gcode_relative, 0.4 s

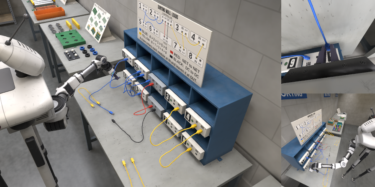R 800 487 87, 50 0 -87, 0 100 0, 14. Base. Camera 176 -976 1173, 39 68 -62, 87 -50 0

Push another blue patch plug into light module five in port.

G91 G1 X16.7 Y-43.3 Z-4.2 A0.0 B0.0 C0.0 S0.0
